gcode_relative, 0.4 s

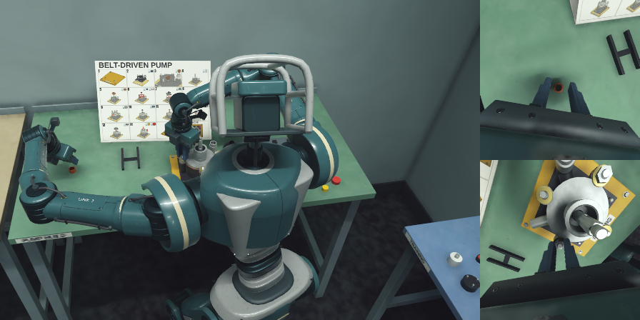R 419 -4 100, 0 -1 -100, -93 -38 0, 16. L 623 326 56, 33 -38 -86, -76 -65 0, 34. Base. Camera -550 465 1082, 59 -44 -68, -54 -84 7

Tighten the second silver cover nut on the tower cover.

T1 G91 G1 X0.1 Y0.3 Z-0.3 A0.4 B0.2 C-0.1 S27.3
